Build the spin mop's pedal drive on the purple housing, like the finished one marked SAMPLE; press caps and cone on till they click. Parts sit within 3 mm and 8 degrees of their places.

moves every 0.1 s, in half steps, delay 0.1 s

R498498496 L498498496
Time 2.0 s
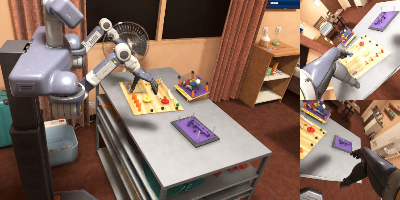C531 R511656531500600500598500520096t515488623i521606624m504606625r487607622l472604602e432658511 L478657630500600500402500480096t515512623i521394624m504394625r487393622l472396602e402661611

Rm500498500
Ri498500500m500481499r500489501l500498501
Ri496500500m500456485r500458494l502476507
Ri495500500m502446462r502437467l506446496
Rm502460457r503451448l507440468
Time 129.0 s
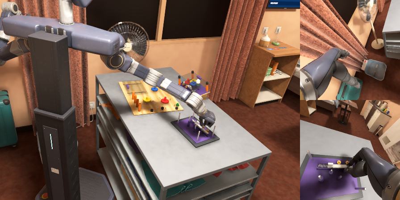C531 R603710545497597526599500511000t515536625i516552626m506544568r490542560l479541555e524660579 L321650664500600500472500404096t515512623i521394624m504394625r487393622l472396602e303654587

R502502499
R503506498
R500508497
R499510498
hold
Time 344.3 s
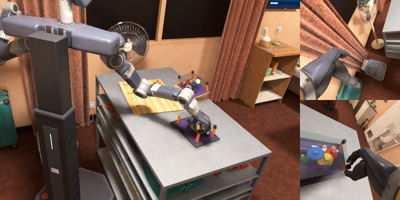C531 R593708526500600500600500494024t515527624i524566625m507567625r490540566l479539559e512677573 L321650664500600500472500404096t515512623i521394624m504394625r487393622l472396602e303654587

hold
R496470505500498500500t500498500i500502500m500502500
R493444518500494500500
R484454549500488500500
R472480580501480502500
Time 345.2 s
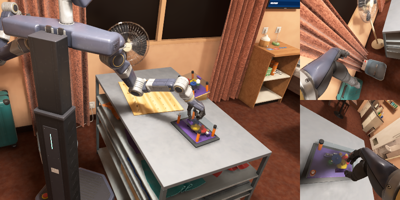C531 R585700551500600500599500514028t515525624i524568625m507568625r490540566l479539559e499680581 L321650664500600500472500404096t515512623i521394624m504394625r487393622l472396602e303654587

R465506595501476502500
R467508596501476502500
R467508596501476502500
R467506596500476500500
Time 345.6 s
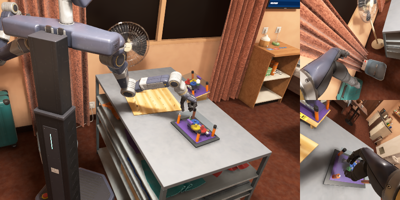C531 R577701572499600500595501532028t515525624i524568625m507568625r490540566l479539559e488684582 L321650664500600500472500404096t515512623i521394624m504394625r487393622l472396602e303654587

R467506596502476499500
R467506596503476500500e466504508
R467506596501474502500e471500511
R467508596500474500500e474498509
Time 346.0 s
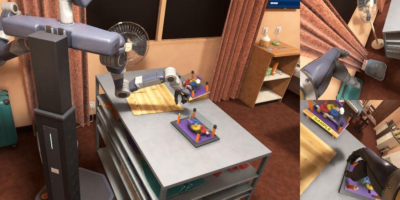C531 R570703594500600500587500548028t515525624i524568625m507568625r490540566l479539559e480685583 L321650664500600500472500404096t515512623i521394624m504394625r487393622l472396602e303654587

R469508597500476500500
R469506597501476502500
R467506596501476502500
R467506596502476499500
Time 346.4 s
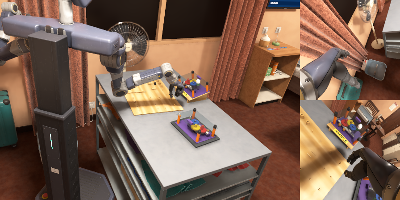C531 R563704615499600499577501564028t515525624i524568625m507568625r490540566l479539559e476684586 L321650664500600500472500404096t515512623i521394624m504394625r487393622l472396602e303654587

R467506596502476499500
R465506595501476502500
R468506595501476502500
R468506595502476499500e497478530
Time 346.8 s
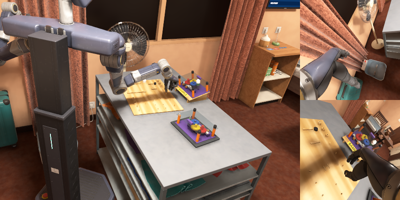C531 R555706637499600499564501577028t515525624i524568625m507568625r490540566l479539559e475681590 L321650664500600500472500404096t515512623i521394624m504394625r487393622l472396602e303654587

R467506596502476499500
R467506596502476499500
R468506595500476500500
R468506595501476502500
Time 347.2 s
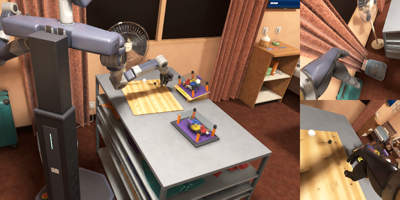C531 R548708659500600499549501587028t515525624i524568625m507568625r490540566l479539559e476676596 L321650664500600500472500404096t515512623i521394624m504394625r487393622l472396602e303654587

R468506595503476500500
R468506595502476499500
R470508591502478499500
R473514582502480499500
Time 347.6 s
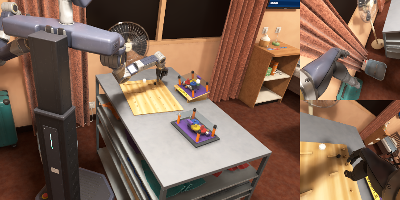C531 R541709680500600499532501595028t515525624i524568625m507568625r490540566l479539559e481667603 L321650664500600500472500404096t515512623i521394624m504394625r487393622l472396602e303654587

R480526554503486500500
R492532526503492500500
R500522507
R502506499
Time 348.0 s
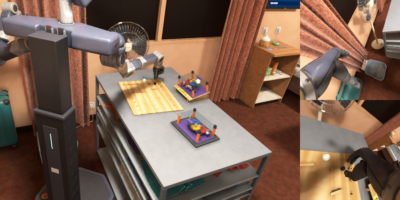C531 R537715691500600499523501597028t515525624i524568625m507569625r490540566l479539559e485663606 L321650664500600500472500404096t515512623i521394624m504394625r487393622l472396602e303654587

hold
hold
hold
hold
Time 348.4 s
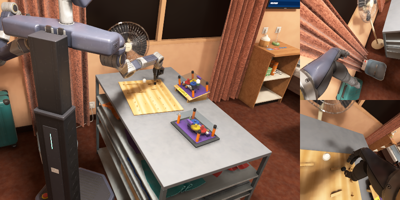C531 R537715691500600500523500597028t515525624i524568625m507569625r490540566l479539559e485663605 L321650664500600500472500404096t515512623i521394624m504394625r487393622l472396602e303654587

hold
hold
hold
R502498496
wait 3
R504522495
R505544494500502500500
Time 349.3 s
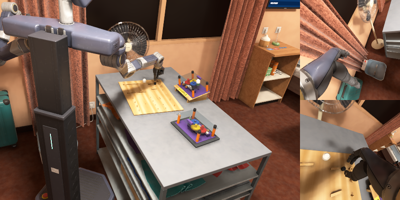C531 R537717691500600500523500597028t515525624i524568625m507569625r490540566l479539559e485664605 L321650664500600500472500404096t515512623i521394624m504394625r487393622l472396602e303654587

R504546495
R502534496
R500518497
hold
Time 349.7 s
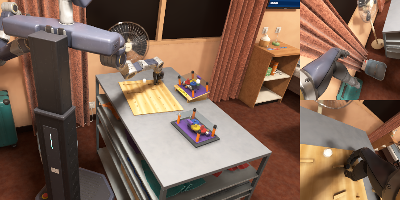C531 R538725690500600499524501597028t515525624i524568625m507569625r490540566l479539559e487664604 L321650664500600500472500404096t515512623i521394624m504394625r487393622l472396602e303654587

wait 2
Rt500505500i500496500m500496500
Ri500495500m500495500
Rt500505500i500495500m500495500
Rt500504500i500495500m500495500
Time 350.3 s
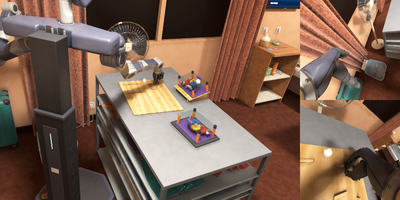C531 R538725691500600500524500597020t515529624i524564625m507564625r490540566l479539559e487664604 L321650664500600500472500404096t515512623i521394624m504394625r487393622l472396602e303654587

Rt500504500i500495500m500495500
Rt500504500i500495500m500495500
Rt500499500i500499500m500495500
Rt500504499i499497499m500498499
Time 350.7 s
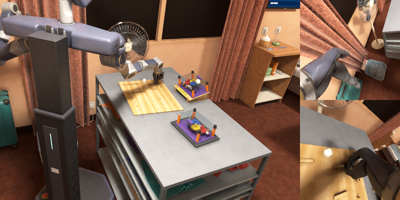C531 R538725690500600500524500597013t515532625i524560626m507559626r490540566l479539559e487664604 L321650664500600500472500404096t515512623i521394624m504394625r487393622l472396602e303654587

Rt501515495i499493497m499495497r500500498l500500498
Rt502521493i499491497m499494496r500500497l501500497
Rt502519494r500500497
Ri498491497m500493497r500500497l501501497
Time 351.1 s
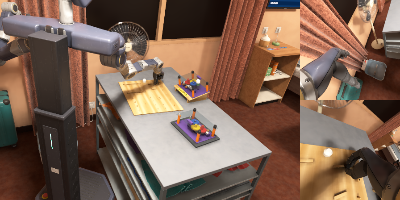C531 R538725690500600500524500597009t515535624i525559625m506558625r490540564l479539557e487664604 L321650664500600500472500404096t515512623i521394624m504394625r487393622l472396602e303654587

Ri497490496r500500497
Rt502517494i497489496m500492497r500500497l500500498
Rr500500497l500500498
R501494494t502518493m499491496l500500498
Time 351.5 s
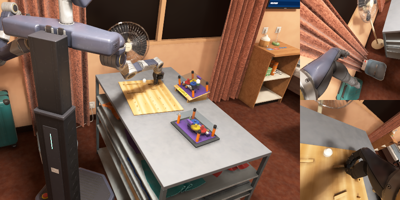C531 R538725690500600500524500597009t515535624i524559625m506558625r490540560l479540554e487664604 L321650664500600500472500404096t515512623i521394624m504394625r487393622l472396602e303654587

R502472489500502500500t502519493r500501497l500501498
R505450476500504500500i498488496l500501498e474506502
R514450445500512500500t503519493
R523464413500520500500t503522491i497487495m500490495r499501499l500501499
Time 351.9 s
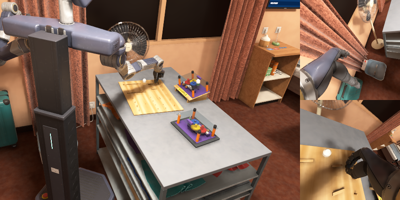C531 R539717687500600500526500596008t515535624i524559625m505558625r490541557l479541552e481668603 L321650664500600500472500404096t515512623i521394624m504394625r487393622l472396602e303654587

R527476398500524500500t503523491i497486495
R529480394498524501500r500502499
R529484394500526503500
R529484394498526501500
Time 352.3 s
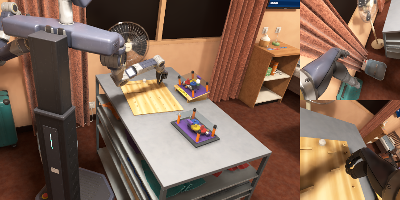C531 R545712663500600501545500589008t515535624i524559626m505558625r490543556l478542551e475678594 L321650664500600500472500404096t515512623i521394624m504394625r487393622l472396602e303654587

R529484394498524501500e483526470
R527484395498524501500e487522472
R527484395498526501500e491520472
R529484394500526500500e495518474
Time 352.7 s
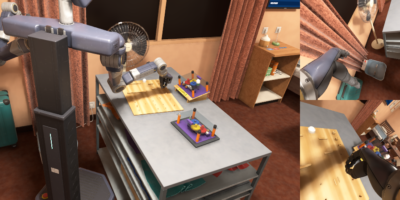C531 R550708643500600500559500581008t515535624i524559626m505558625r490543556l478542551e472683587 L321650664500600500472500404096t515512623i521394624m504394625r487393622l472396602e303654587

R529484394500524500500
R529484394498524501500
R529482394498526501500
R529484394498526501500
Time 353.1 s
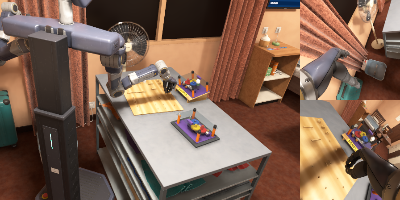C531 R556705621500600500573500568008t515535624i524559626m505558625r490543556l478542551e472687582 L321650664500600500472500404096t515512623i521394624m504394625r487393622l472396602e303654587

R527484395498524501500
R527484395500524500500
R527482395500524500500e518498501
R527482395498524501500
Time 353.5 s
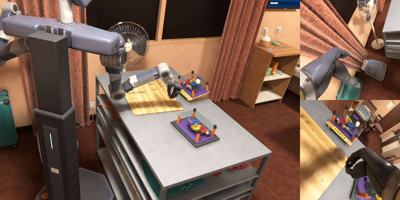C531 R562701598500600501585500553008t515535624i524559626m505558625r490543556l478542551e475687580 L321650664500600500472500404096t515512623i521394624m504394625r487393622l472396602e303654587

R527482395498526501500
R529486397500526500500
R527492401500524500500
R524504411500520500500i496485494
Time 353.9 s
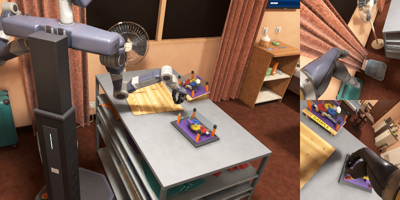C531 R568698576500600501593500536008t515535624i524559626m505558625r490543556l478542551e483686580 L321650664500600500472500404096t515512623i521394624m504394625r487393622l472396602e303654587

R515522439500514500500
R507536472
R501526492
hold
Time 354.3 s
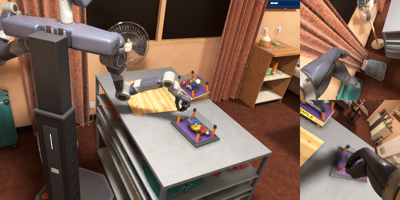C531 R570703566499600501596500528008t515535624i523559626m505557624r490543556l478542551e483688577 L321650663500600500472500404096t515512623i521394624m504394625r487393622l472396602e303654587

hold
hold
hold
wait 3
Rt502522491i498485494
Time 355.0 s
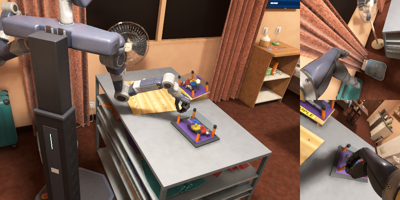C531 R570703566500600500596500528008t515535624i523559626m505557624r490543556l478542551e483688577 L321650664500600500472500404096t515512623i521394624m504394625r487393622l472396602e303654587

hold
hold
hold
hold
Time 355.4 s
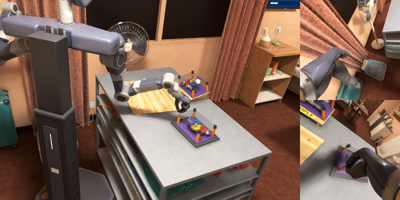C531 R570703566500600500596500528007t514536624i524559625m505557624r490543556l478542551e483688577 L321650664500600500472500404096t515512623i521394624m504394625r487393622l472396602e303654587

R500502500
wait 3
R500502497
R499506498e494498502
R500510500e491500502
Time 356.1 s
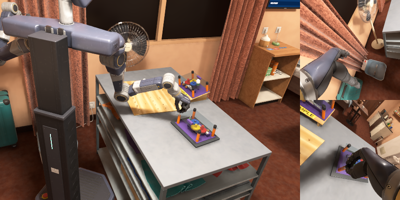C531 R570704566500600500596500528007t514536624i524559625m505557624r490543556l478542551e482688577 L321650664500600500472500404096t515512623i521394624m504394625r487393622l472396602e303654587

R500512500
R500512497
R500510497
R500512500
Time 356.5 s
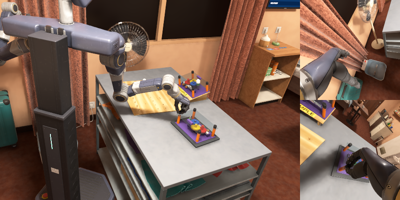C531 R570706566500600500596500528007t514536624i524559625m505557624r490543556l478542551e481688576 L321650664500600500472500404096t515512623i521394624m504394625r487393622l472396602e303654587

R500512500
R502512499
R502512499500500500500
R502516499m501492496
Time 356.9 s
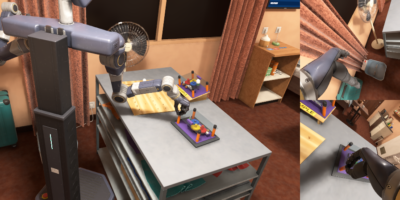C531 R570708566500600500596500528007t514535624i523558625m505557624r490543556l478542551e480689575 L321650664500600500472500404096t515512623i521394624m504394625r487393622l472396602e303654587

R502520499
R500524500
R500528500
R502502499500500503500t504524490i498490496m499490496
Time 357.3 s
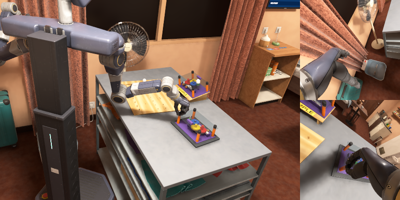C531 R570708566502600501596498528007t514535624i524557625m506557624r490543556l478542551e479690574 L320650663500600500472500404096t515512623i521394624m504394625r487393622l472396602e303654587

hold
hold
hold
hold
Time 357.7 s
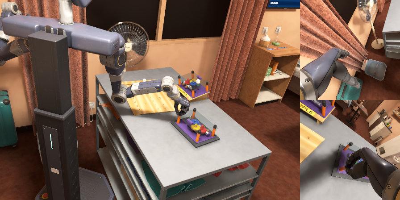C531 R570708566501600500596499528007t513534624i524557624m506557624r490543556l478542551e479689574 L321650664500600500472500404096t515512623i521394624m504394625r487393622l472396602e303654587

hold
R500500500500500503500
R500498500
R500498500
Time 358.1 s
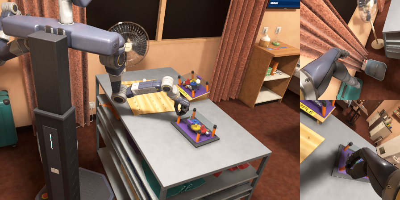C531 R570708566500600500596500528007t513535624i524557625m506557625r490543556l478542551e480689575 L321650664500600500472500404096t515512623i521394624m504394625r487393622l472396602e303654587

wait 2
Rt502512496i499495498m500495497
Rt500499500i500499500m500499500
Rt500498500i500501500m500501500
Rt500498500i500503500m500503500
Rt500497500i500504500m500504500
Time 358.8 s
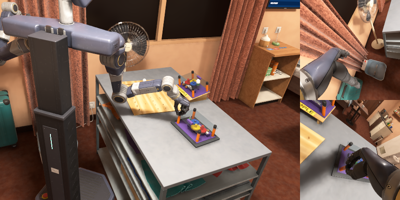C531 R570708566500600500596500528011t513532624i524559625m506558625r490543556l478542551e480689575 L321650664500600500472500404096t515512623i521394624m504394625r487393622l472396602e303654587

Rt501495500i500506500m500507500r500499502l500499501
Rm500507500r500497503l501497503
Rt501498500i500503500m501504500r500498506l500499504
Rt501500500r500499504l500499503
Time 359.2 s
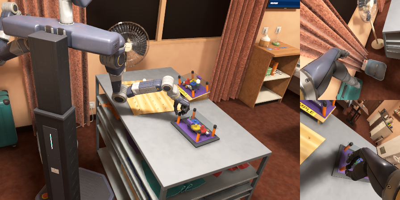C531 R570708566500600500596500528023t514527624i524565625m506566625r490540559l479540554e480689575 L321650664500600500472500404096t515512623i521394624m504394625r487393622l472396602e303654587

Ri500501501
Rr500500502l500500503
hold
Rr500500502l500500503
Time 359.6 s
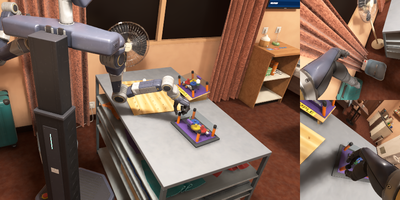C531 R570708566500600500596500528023t514528624i524566626m507566625r490540563l478540557e480689575 L321650664500600500472500404096t515512623i521394624m504394625r487393622l472396602e303654587

Rr500500502
Rr500500502l501500501
R498484504t501493501i499507500m500507501r500500502l501500501
R494456512500498500500
R486452535500494500500t500494500
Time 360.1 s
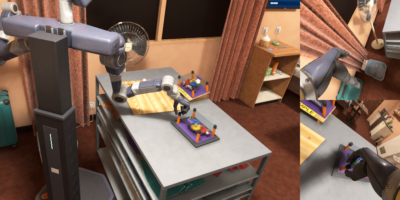C531 R570705567500600500596500528030t515524625i524570626m507570625r490540566l479540559e481688577 L321650664500600500472500404096t515512623i521394624m504394625r487393622l472396602e303654587

R473476567500492500500m500502500
R462496590500490500500
R459504597500488500500
R461506596501488502500e458504496
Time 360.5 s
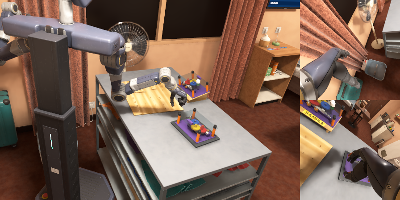C531 R563700583500600500594500534038t515520624i523573626m507573626r490540566l479539559e474689576 L321650664500600500472500404096t515512623i521394624m504394625r487393622l472396602e303654587

R461508596501488502500e464500502
R461508596501488502500e468498501
R461508596500490500500e474498505
R461508596500490500500e477496509
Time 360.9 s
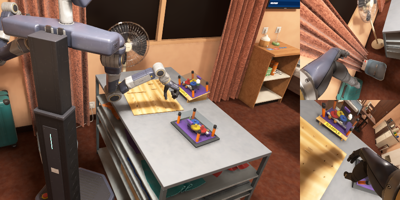C531 R554702604500600500591500542038t515520624i523573626m507573626r490540566l479539559e467689576 L321650664500600500472500404096t515512623i521394624m504394625r487393622l472396602e303654587

R461508596502488499500e481492514
R461506596503488500500
R461506596501488502500
R463508594500488500500
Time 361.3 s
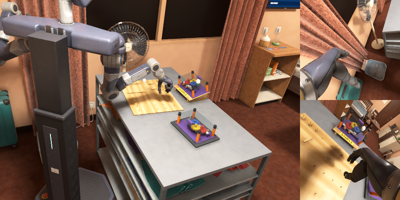C531 R545704628500600500586500551038t515520624i523573626m507573626r490540566l479539559e463687580 L321650664500600500472500404096t515512623i521394624m504394625r487393622l472396602e303654587

R463508594502488499500
R461506596502490499500
R461506596500490500500
R461506596501488502500
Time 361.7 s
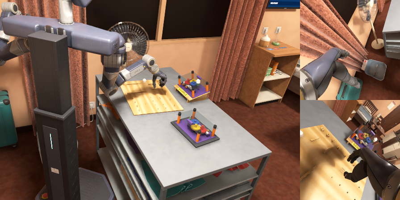C531 R537705647500600500582500557038t515520624i523573626m507573626r490540566l479539559e461683587 L321650664500600500472500404096t515512623i521394624m504394625r487393622l472396602e303654587

R461506593501488502500
R461506593502488499500
R463506594502488499500e498464541
R463506594502490499500
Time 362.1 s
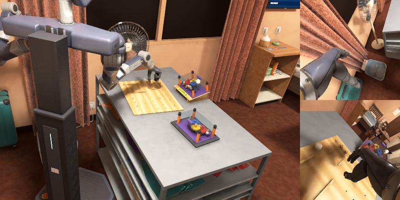C531 R528707668500600500577500564038t515520624i523573626m507573626r490540566l479539559e461676595 L321650664500600500472500404096t515512623i521394624m504394625r487393622l472396602e303654587

R461506596503490500500
R463510592501490502500
R465512588500490500500
R474520569502492499500
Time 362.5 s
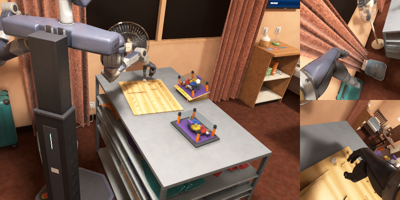C531 R519710692500600499571501571038t515520624i523573626m507573626r490540566l479539559e464666604 L321650664500600500472500404096t515512623i521394624m504394625r487393622l472396602e303654587

R484532539503494500500
R493530515
hold
R502502496
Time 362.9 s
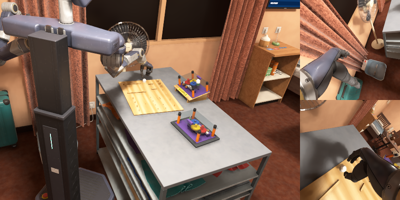C531 R516715698499600500569501573038t515520624i523573626m507573626r490540566l479539559e467664606 L321650664500600500472500404096t515512623i521394624m504394625r487393622l472396602e303654587

hold
R500500497
hold
hold
hold
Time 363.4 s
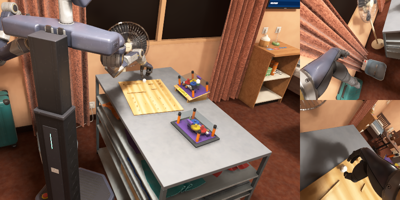C531 R516715698499600500569500573038t515520624i523573626m507573626r490540566l479539559e467664606 L321650664500600500472500404096t515512623i521394624m504394625r487393622l472396602e303654587

hold
hold
R502498496
hold
R502498496
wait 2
R502522496
R501546494
